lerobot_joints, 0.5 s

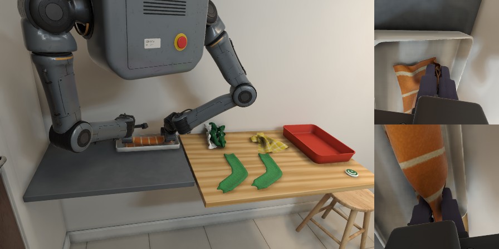R joints -31 30 -39 104 50 -39 -54, 252 -292 27, 54 -29 -79, 69 -37 62, 17. L joints -1 2 -62 79 26 -40 100, 351 -108 28, 54 -29 -79, 70 -37 62, 7. Torso joints 663. Base. Camera -649 415 687, 65 -61 -45, -65 -75 8
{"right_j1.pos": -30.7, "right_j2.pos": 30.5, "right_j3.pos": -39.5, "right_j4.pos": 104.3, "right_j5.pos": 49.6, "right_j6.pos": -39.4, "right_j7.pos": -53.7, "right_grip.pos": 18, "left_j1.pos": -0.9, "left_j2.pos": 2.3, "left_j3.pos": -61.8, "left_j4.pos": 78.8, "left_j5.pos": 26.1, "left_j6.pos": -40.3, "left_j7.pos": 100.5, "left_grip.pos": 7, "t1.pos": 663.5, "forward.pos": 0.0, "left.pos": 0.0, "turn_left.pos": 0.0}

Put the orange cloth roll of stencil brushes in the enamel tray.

{"right_j1.pos": -30.8, "right_j2.pos": 30.5, "right_j3.pos": -39.4, "right_j4.pos": 104.4, "right_j5.pos": 49.5, "right_j6.pos": -39.5, "right_j7.pos": -53.7, "right_grip.pos": 18, "left_j1.pos": -0.9, "left_j2.pos": 2.3, "left_j3.pos": -61.8, "left_j4.pos": 78.9, "left_j5.pos": 26.0, "left_j6.pos": -40.4, "left_j7.pos": 100.5, "left_grip.pos": 18, "t1.pos": 663.4, "forward.pos": 0.1, "left.pos": -0.1, "turn_left.pos": 0.0}
